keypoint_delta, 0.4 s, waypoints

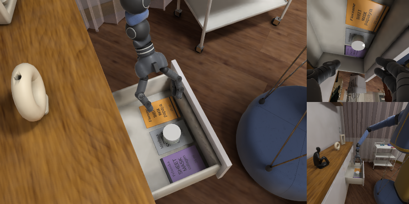R 13 922 475, 30 79 -54, 86 3 51, 88, tips 0 -56 177, 15 54 178, -15 54 178. Camera 1127, -2 89 45, 100 2 0

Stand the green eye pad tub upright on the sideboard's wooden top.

R491583489502501500508496508t500500501i500501500m500500500
